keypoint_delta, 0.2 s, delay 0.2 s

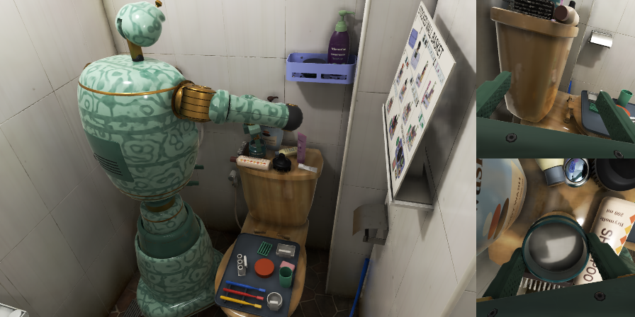R 24 848 1240, 14 99 3, 14 1 -99, 74. L -260 991 1219, 99 0 -11, -11 1 -99, 106. Base. Camera 1228, -4 60 80, 100 7 0

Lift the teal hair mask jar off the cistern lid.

R475421500519501483481500501 L500500500499500500500500500
